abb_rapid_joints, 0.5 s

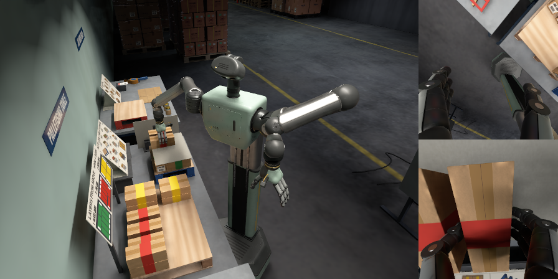R joints 91 136 -124 82 -57 4 -16, -51 -710 232, 0 0 -100, 59 81 0, 80, tips 0 -50 145, 23 47 147, 0 47 147, -23 47 147. L joints 3 127 9 140 -66 31 -121, 331 353 551, 0 0 -100, 0 -100 0, 126, tips 0 76 145, 23 -74 147, 0 -74 147, -23 -74 147. Torso joints 864. Base. Camera 1119 652 1364, -66 -51 -55, -59 81 -3
T_ROB_R: MoveAbsJ [91.2,135.5,-124.5,82.2,-56.6,3.6,-15.7], vmax, fine, tool0;
T_ROB_R: g_MoveTo 79.9;
T_ROB_R: Set_thumb [0.0,-50.3,144.9];
T_ROB_R: Set_index [23.0,47.3,146.7];
T_ROB_R: Set_middle [0.0,47.4,146.8];
T_ROB_R: Set_ring [-23.0,47.3,146.7];
T_ROB_L: MoveAbsJ [2.6,127.0,9.3,140.3,-65.7,31.3,-120.6], vmax, fine, tool0;
T_ROB_L: g_MoveTo 126.1;
T_ROB_L: Set_thumb [0.0,75.7,144.9];
T_ROB_L: Set_index [23.0,-74.1,146.5];
T_ROB_L: Set_middle [0.0,-74.1,146.5];
T_ROB_L: Set_ring [-23.0,-74.1,146.5];
Set_torso [863.6];
Set_base [0.0,0.0,0.0];

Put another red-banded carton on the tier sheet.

T_ROB_R: MoveAbsJ [84.4,137.1,-123.2,100.3,-52.4,-20.2,-2.5], vmax, fine, tool0;
T_ROB_R: g_MoveTo 79.8;
T_ROB_R: Set_thumb [0.0,-49.9,144.9];
T_ROB_R: Set_index [23.0,47.9,146.6];
T_ROB_R: Set_middle [0.0,47.9,146.8];
T_ROB_R: Set_ring [-23.0,47.9,146.7];
T_ROB_L: MoveAbsJ [2.8,127.3,9.5,140.2,-65.8,31.8,-120.6], vmax, fine, tool0;
Set_torso [861.1];
Set_base [-0.2,0.0,0.0];
